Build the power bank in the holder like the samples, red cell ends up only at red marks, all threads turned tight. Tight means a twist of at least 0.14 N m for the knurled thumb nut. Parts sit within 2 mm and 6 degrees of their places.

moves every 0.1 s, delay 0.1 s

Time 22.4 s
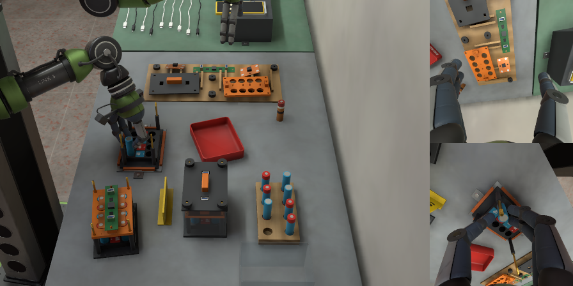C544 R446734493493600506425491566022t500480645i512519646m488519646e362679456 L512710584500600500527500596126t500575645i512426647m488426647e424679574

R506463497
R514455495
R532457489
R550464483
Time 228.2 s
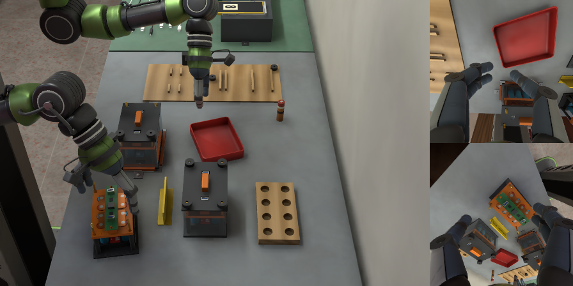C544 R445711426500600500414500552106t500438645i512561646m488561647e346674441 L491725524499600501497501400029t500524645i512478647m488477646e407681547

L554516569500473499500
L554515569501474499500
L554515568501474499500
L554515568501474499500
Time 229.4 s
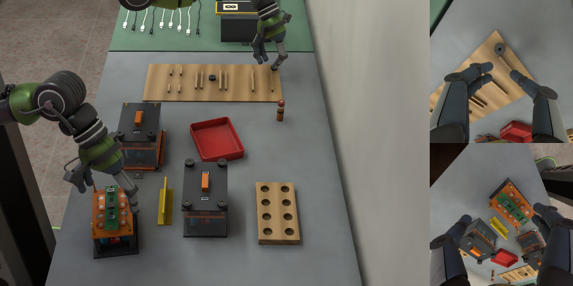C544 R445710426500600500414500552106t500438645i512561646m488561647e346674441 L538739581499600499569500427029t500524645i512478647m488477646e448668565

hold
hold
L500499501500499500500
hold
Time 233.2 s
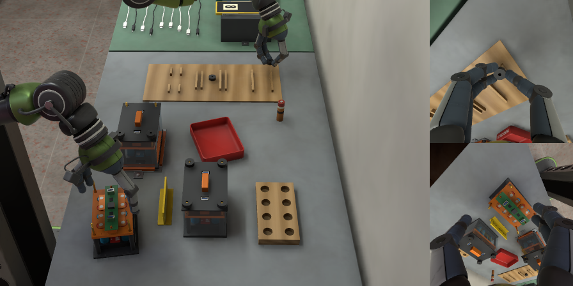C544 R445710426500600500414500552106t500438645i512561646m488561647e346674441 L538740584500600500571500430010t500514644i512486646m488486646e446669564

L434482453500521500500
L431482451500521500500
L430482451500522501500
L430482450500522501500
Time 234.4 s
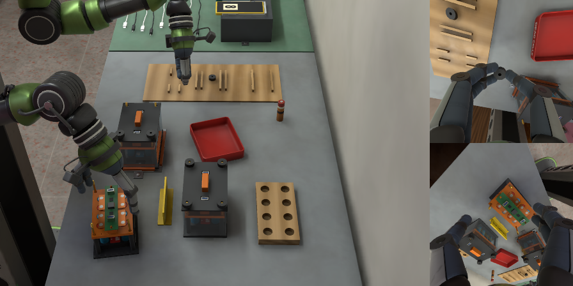C544 R445711426500600500414500552106t500438645i512561646m488561647e346674441 L478724542501600503513502401010t500514644i512486646m488486646e389680545

L434484454500521501500
L440485459500519501500
L448487464499517501500
L457490471499514501500
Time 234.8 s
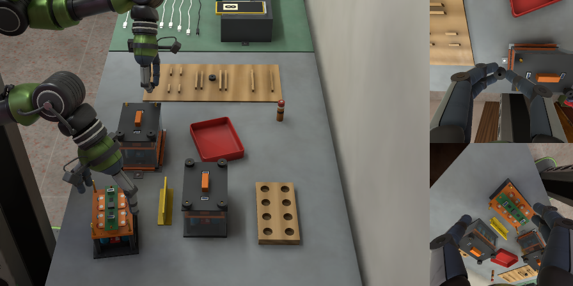C544 R445711426500600500414500552106t500438645i512561646m488561647e346674441 L457718527501600503490504401010t500514644i512486646m488486646e372676550

L466492477499511500500
L478495485499507500500
hold
L495499496
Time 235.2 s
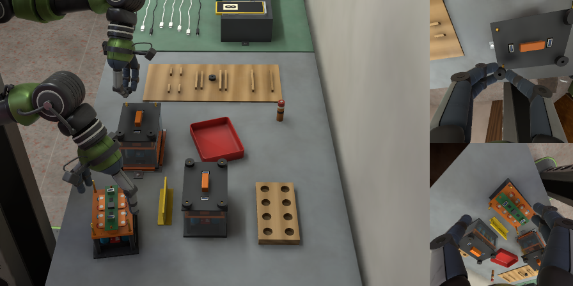C544 R445710426500600500414500552106t500438646i512561646m488561647e346674441 L443715517501600503474503404010t500514644i512487646m488486646e366673559

hold
hold
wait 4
L501501501
hold
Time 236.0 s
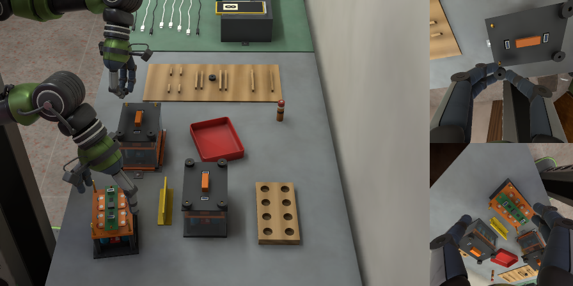C544 R445710426500600500414500552106t500438646i512561646m488561647e346674441 L441715516501600502473503404010t500514644i512486646m488486646e365673560

hold
hold
hold
L500506501
L500513501
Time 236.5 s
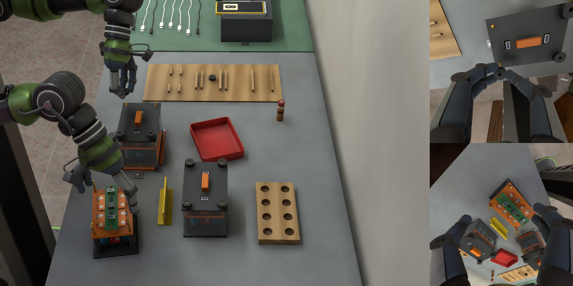C544 R445710426500600500414500552106t500438645i512561646m488561647e346674441 L442715517501600502473503404010t500514644i512486646m488486646e365673559

L500517501
L500517501
L500514501
L499510501
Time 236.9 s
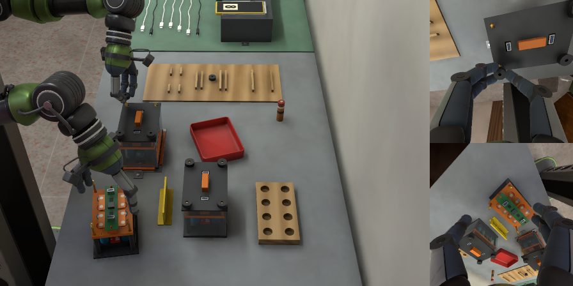C544 R445710426500600500414500552106t500438645i512561646m488561647e346674441 L442719517501600502473503404010t500514644i512486646m488486646e365673559

L499507500
L500505500
hold
L500501500
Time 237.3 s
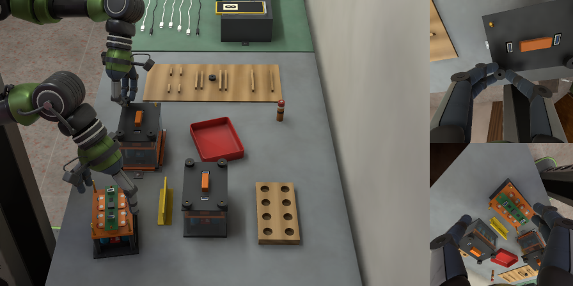C544 R445710426500600500414500552106t500438645i512561646m488561647e346674441 L442722517501600502473503404010t500514644i512486646m488486646e364672559

hold
hold
hold
hold
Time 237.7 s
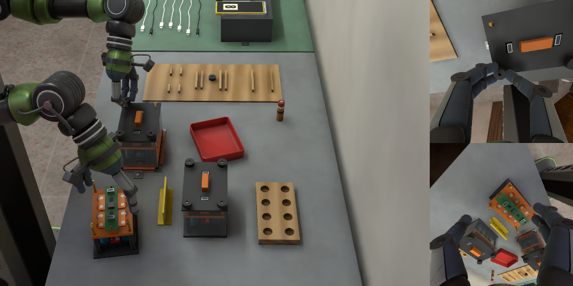C544 R445710426500600500414500552106t500438645i512561646m488561647e346674441 L442722517501600502473503404010t500514644i512486646m488486646e364672559

hold
L500502500
L500504500t500492497i500509497m500508497
L500504500t500497499i500503499m500503499
Lt500501500i500499500m500499500
Lt500502500i500498500m500498500
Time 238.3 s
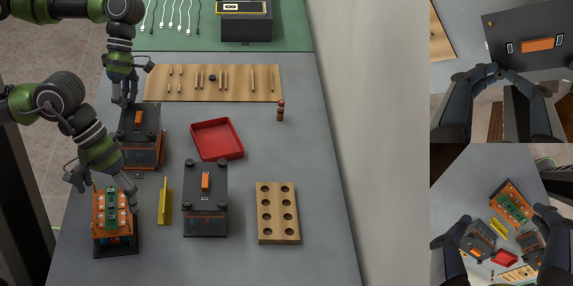C544 R445710426500600500414500552106t500438645i512561646m488561647e346674441 L442723517501600502473503404011t500515644i512486646m488486646e364672559

Lt500503500i500497500m500497500
Lt500503500i500496500m500496500
Lt500503500
Lt500501500m500497500
Lt500501500i500498500
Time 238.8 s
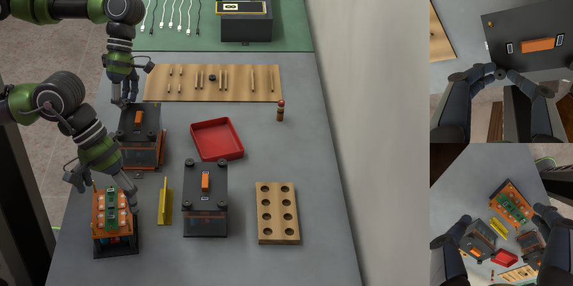C544 R445710426500600500414500552106t500438645i512561646m488561647e346674441 L442724517501600502473503404020t500519645i512482646m488481646e364672559

Lt500502500
Li500498500m500499500
hold
L500498500
L500489501t500501500
L502481503
L511482513500498500500
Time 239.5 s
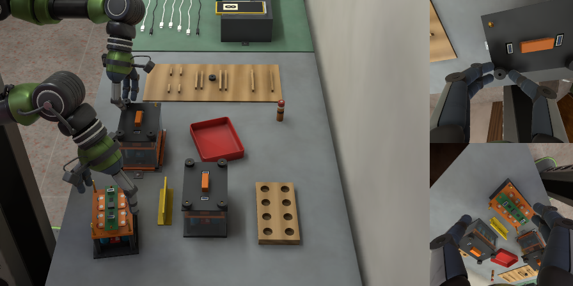C544 R445710426500600500414500552106t500438645i512561646m488561647e346674441 L442723517501600502473503404024t500521645i512479646m488480646e364672559

L523490525500496500500t500502500i500498500m500497500
L535502539500493501500
L544510548500492501500
L549516554500491501500
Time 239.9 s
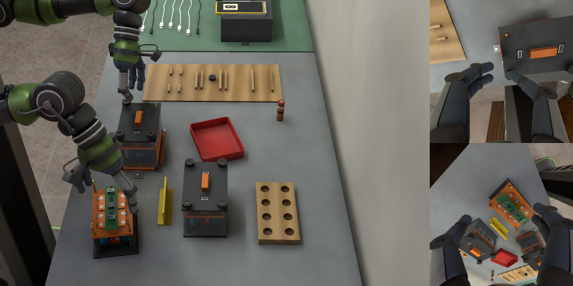C544 R445710426500600500414500552106t500438645i512561646m488561647e346674441 L446719521501600502475502403026t500522645i512479646m488479646e367674552

L552519558500491500500
L553520560500490500500
L554520561500490500500
L554520561500490500500
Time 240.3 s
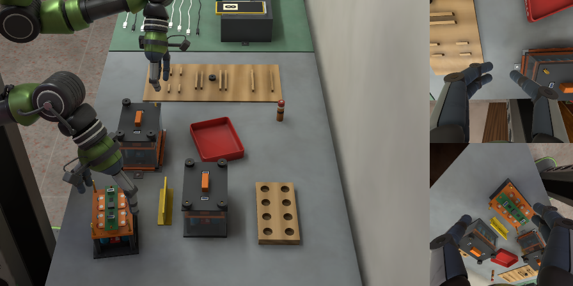C544 R445711426500600500414500552106t500438645i512561646m488561647e346674441 L462724538500600501485501401029t500523645i512477646m488477646e382679543

L553519560500490500500
L552519558500490500500
L549518556501491499500
L544516550501492499500
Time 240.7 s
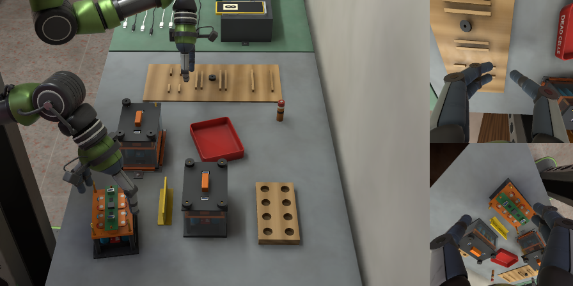C544 R445710426500600500414500552106t500438645i512561646m488561647e346674441 L481731559499600500497500400029t500523645i512477646m488477646e401681546

L538515543501493499500
L527517531500495499500
L517518520500496500500
L508514510
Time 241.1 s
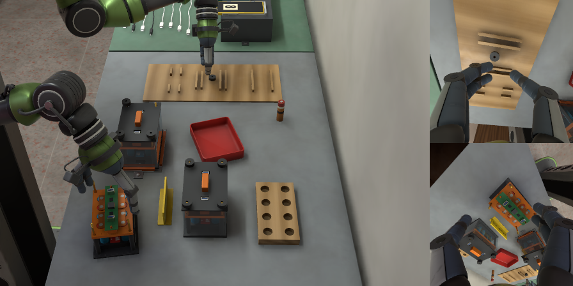C544 R445711426500600500414500552106t500438645i512561646m488561647e346674441 L494736573500600500505500400029t500523645i512477646m488477646e416680553

L503508505
hold
hold
hold
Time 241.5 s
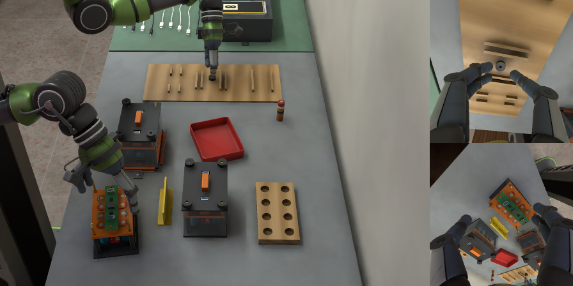C544 R445711426500600500414500552106t500438645i512561646m488561647e346674441 L497740576499600500507500400029t500523645i512477646m488477646e419680555

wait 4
L498499499
hold
hold
hold
L499508499500495499500
L499516498500491499500
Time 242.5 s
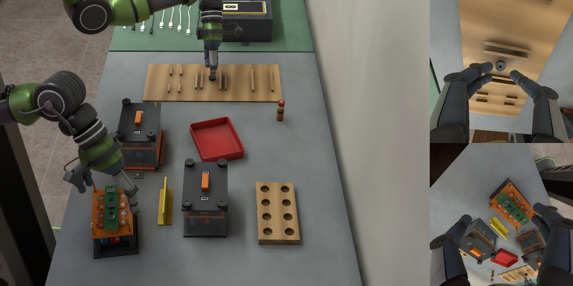C544 R445711426500600500414500552106t500438645i512561646m488561647e346674441 L496740575499600500507500400029t500523645i512477646m488477646e418680555

L498521498
L498520499
hold
L499507500500499500500t500497500i500504500m500503500
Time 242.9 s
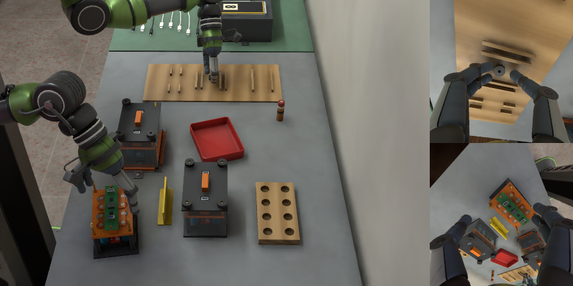C544 R445711426500600500414500552106t500438645i512561646m488561647e346674441 L496746575500600500514500401029t500523645i512477646m488477646e417680554

Lt500490500i500511500m500511500
Lt500498500i500502500m500502500
Lt500499501i500502500m500502500
Lt500496501i500504500m500505500
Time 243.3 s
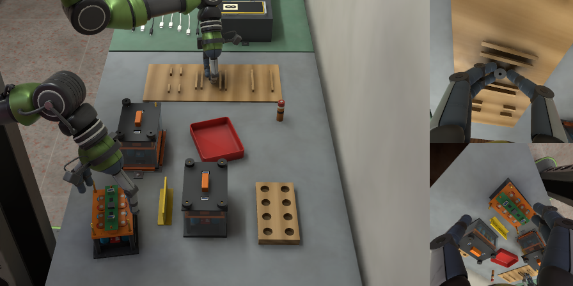C544 R445711426500600500414500552106t500438645i512561646m488561647e346674441 L496748575500600500515500401018t500518645i512483647m488482646e417680554

Lt500496500i500505500m500504500
Lt500495500m500505500
Lt500497498i500502499m500501499
Lt500491497i500506498m500505498
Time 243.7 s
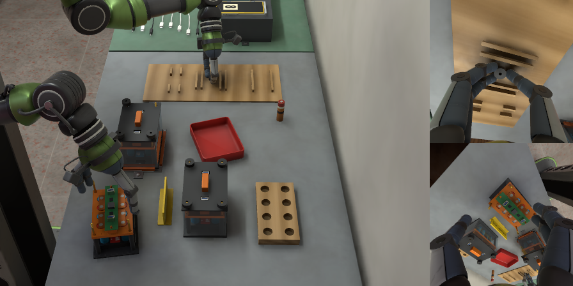C544 R445711426500600500414500552106t500438645i512561646m488561647e346674441 L496748575500600500515500401014t500516646i512485647m488485647e417680554

Lt500486494i500510496m500509496
L498498499t500486494i500511495m500511496
L497492498t500487494i500512495m500512496
L495485494500501500500t500488495i500513495
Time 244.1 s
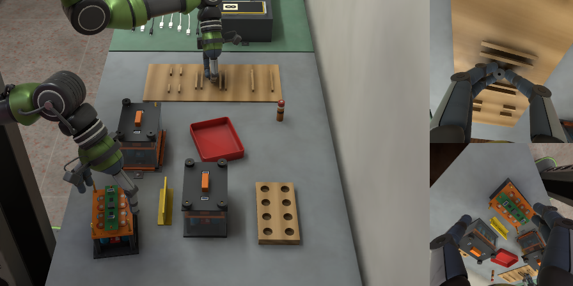C544 R445711426500600500414500552106t500438646i512561646m488561647e346674441 L496747575500600500515500401010t500513644i512486646m488486646e417680554

L490479484500503500500
L483477472500505500500
L475475459501507500500
L468472449501508500500
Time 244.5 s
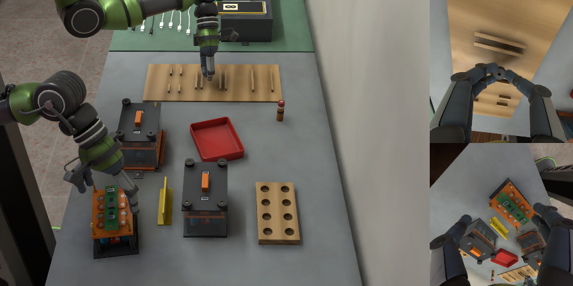C544 R445711426500600500414500552106t500438645i512561646m488561647e346674441 L493741570500600500512500401010t500513644i512486646m488486646e414681552

L463469441501510500500
L460467437500511500500
L459467434500511500500
L458466434500511500500
